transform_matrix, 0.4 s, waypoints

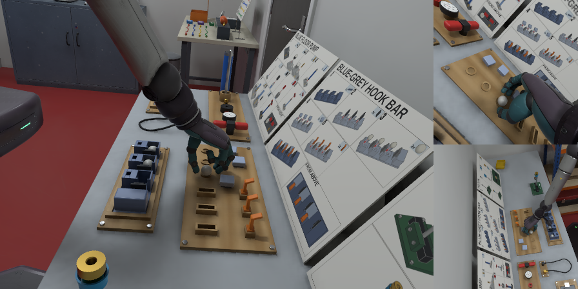R 511 212 22, 0 0 -100, 88 48 0, 35, tips 15 22 124, 24 71 125, 7 72 125, -10 41 66, -21 39 60. Camera 626 -427 424, -14 87 -47, 97 21 10
matrix: -0.475 0.880 0.001 0.511 0.880 0.475 -0.001 0.212 -0.001 0.001 -1.000 0.022; gripper: 0.035; thumb: 0.015 0.022 0.124; index: 0.024 0.071 0.125; middle: 0.007 0.072 0.125; ring: -0.010 0.041 0.066; little: -0.021 0.039 0.060

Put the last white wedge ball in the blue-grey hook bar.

matrix: -0.477 0.879 0.001 0.511 0.879 0.477 0.000 0.212 -0.001 0.001 -1.000 0.021; gripper: 0.029; thumb: 0.015 0.026 0.124; index: 0.024 0.066 0.125; middle: 0.007 0.067 0.125
